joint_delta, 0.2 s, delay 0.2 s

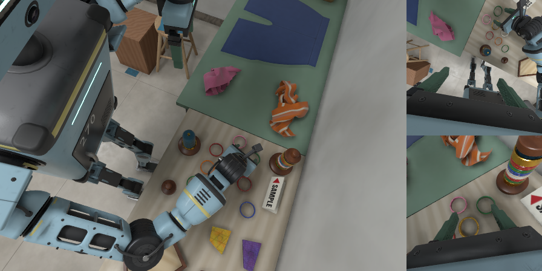R joints 70 13 -65 77 -125 55 -4, 578 47 873, 33 54 -77, 84 -54 -1, 75. L joints 127 36 -64 114 -58 115 -91, 330 156 1258, 0 0 -100, 0 -100 0, 110. Torso joints 475. Base. Camera 434 -230 1641, -4 39 -92, 98 18 4

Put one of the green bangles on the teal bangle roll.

R521421503320520441431500 B500500500
